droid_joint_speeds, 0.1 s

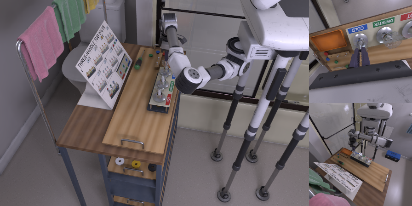R joints -46 102 69 126 68 99 108, 574 -119 172, 0 0 -100, 21 98 0, 8. Torso joints 596. Camera 663 1103 1096, -2 -69 -72, -100 1 2

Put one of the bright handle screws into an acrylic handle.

[-0.01, -0.03, 0.04, 0.03, 0.04, -0.02, 0.00, 0.95, 0.000]
